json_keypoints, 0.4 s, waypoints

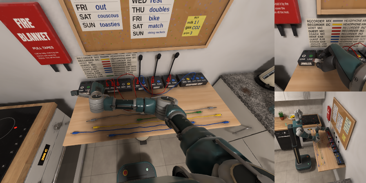R 569 237 1029, 38 57 -73, 92 -29 26, 3, tips 13 34 124, 16 60 125, 7 45 63, -10 43 56, -22 42 51. Base. Head -7 52. Camera 129 -10 1536, 61 -7 -79, -12 -99 0
{"arm": {"points": [522.7, 168.9, 1116.1, 558.2, 240.4, 1025.8, 579.4, 233.6, 1031.7], "thumb": [13.5, 34.2, 124.3], "index": [15.6, 60.0, 125.3], "middle": [6.6, 44.6, 63.0], "ring": [-9.9, 42.8, 56.1], "little": [-22.2, 42.1, 50.9]}, "base": [0.0, 0.0, 0.000], "head": [-0.121, 0.900]}

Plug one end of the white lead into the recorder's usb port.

{"arm": {"points": [496.2, 170.8, 1137.5, 532.7, 240.9, 1046.7, 551.2, 235.2, 1051.9], "thumb": [16.3, 48.8, 119.4], "index": [17.5, 46.1, 120.3], "middle": [6.6, 44.8, 62.6], "ring": [-10.0, 43.0, 55.5], "little": [-22.0, 42.2, 50.5]}, "base": [-0.1, -0.5, 0.000]}
